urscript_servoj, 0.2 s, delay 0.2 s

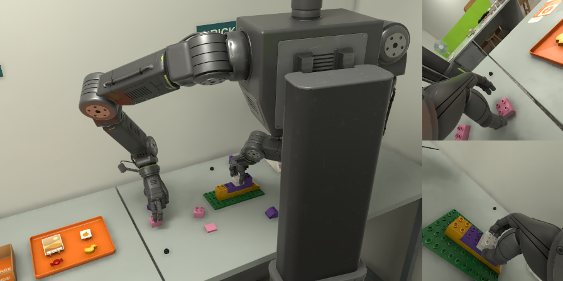R joints -3 2 -51 94 -27 -62 47, 349 61 61, 1 1 -100, 98 18 1, 26, tips 13 20 104, 20 58 105, 5 58 104, -9 36 47, -18 35 43. L joints 57 58 -115 86 99 -66 -148, 263 360 48, 0 0 -100, 99 17 0, 55, tips 12 -6 104, 20 -73 105, 6 -73 105, -8 -34 55, -18 -33 50. Torso joints 913. Base. Camera -761 405 817, 86 -20 -46, -24 -97 -3
servoj([-0.0567, 0.0353, -0.8881, 1.6380, -0.4800, -1.0863, 0.8215]) # right
rq_move(174) # right
set_thumb([0.013, 0.020, 0.104]) # right
set_index([0.020, 0.058, 0.105]) # right
set_middle([0.005, 0.058, 0.104]) # right
set_ring([-0.009, 0.036, 0.047]) # right
set_little([-0.018, 0.035, 0.043]) # right
servoj([0.9991, 1.0185, -2.0120, 1.5010, 1.7353, -1.1449, -2.5795]) # left
rq_move(82) # left
set_thumb([0.012, -0.006, 0.104]) # left
set_index([0.020, -0.073, 0.105]) # left
set_middle([0.006, -0.073, 0.105]) # left
set_ring([-0.008, -0.034, 0.055]) # left
set_little([-0.018, -0.033, 0.050]) # left
set_torso([0.913])
set_base([0.000, 0.000, 0.0000])

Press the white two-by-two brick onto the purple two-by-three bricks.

servoj([-0.0567, 0.0355, -0.8873, 1.6307, -0.4784, -1.0857, 0.8214]) # right
rq_move(221) # right
set_thumb([0.014, 0.028, 0.102]) # right
set_index([0.020, 0.053, 0.104]) # right
set_middle([0.005, 0.054, 0.103]) # right
set_little([-0.018, 0.034, 0.044]) # right
servoj([0.9823, 0.9918, -2.0102, 1.4637, 1.7389, -1.1397, -2.6002]) # left
rq_move(110) # left
set_thumb([0.012, -0.011, 0.104]) # left
set_index([0.020, -0.069, 0.105]) # left
set_middle([0.006, -0.068, 0.105]) # left
set_torso([0.912])
set_base([0.000, 0.000, 0.0002])
